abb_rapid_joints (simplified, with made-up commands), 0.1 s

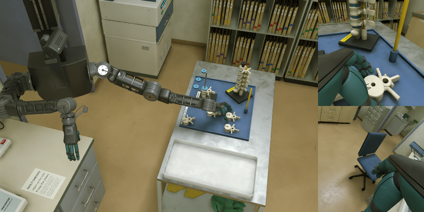R joints 110 7 -87 76 71 -90 76, 592 72 326, 3 2 -100, 99 -12 3, 96, tips 15 -12 123, 21 106 124, 4 106 125, -13 107 122. L joints 39 55 35 26 -31 -60 108, 312 993 31, 31 47 -83, 83 -55 0, 66, tips 15 -7 124, 23 -87 125, 6 -88 125, -10 -40 66. Torso joints 313. Base. Camera 1598 290 1604, -68 13 -72, 21 98 -2
T_ROB_R: MoveAbsJ [109.7,6.5,-86.5,76.4,70.5,-89.5,76.0], v10, fine, tool0;
T_ROB_R: g_MoveTo 96.0;
T_ROB_R: Set_thumb [15.0,-12.0,123.1];
T_ROB_R: Set_index [21.1,105.7,124.2];
T_ROB_R: Set_middle [4.0,106.3,125.3];
T_ROB_R: Set_ring [-12.5,106.7,121.6];
T_ROB_L: MoveAbsJ [38.8,54.7,35.2,26.5,-31.3,-59.5,108.3], v10, fine, tool0;
T_ROB_L: g_MoveTo 65.7;
T_ROB_L: Set_thumb [15.0,-6.6,124.4];
T_ROB_L: Set_index [23.5,-86.9,125.2];
T_ROB_L: Set_middle [5.9,-87.7,125.3];
T_ROB_L: Set_ring [-10.2,-40.5,65.7];
Set_torso [313.5];
Set_base [0.0,0.0,0.0];

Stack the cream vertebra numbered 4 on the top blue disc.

T_ROB_R: Set_thumb [14.9,-12.0,123.1];
T_ROB_L: MoveAbsJ [38.7,54.7,35.3,26.7,-31.2,-59.6,108.2], v10, fine, tool0;
T_ROB_L: g_MoveTo 59.1;
T_ROB_L: Set_thumb [15.0,-11.6,124.4];
T_ROB_L: Set_index [23.5,-80.9,125.2];
T_ROB_L: Set_middle [5.9,-82.7,125.3];
T_ROB_L: Set_ring [-10.2,-40.5,65.6];
